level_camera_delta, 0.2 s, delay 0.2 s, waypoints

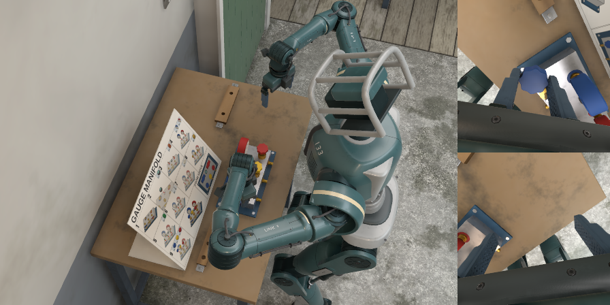R 145 1612 1255, 0 100 0, 72 1 70, 110. L 18 1662 879, -1 100 0, -43 -1 90, 38. Base. Camera 1784, -1 85 53, 100 1 0

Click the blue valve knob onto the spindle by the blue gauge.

R500500500500500500500 L529501555500504499490 B499500500
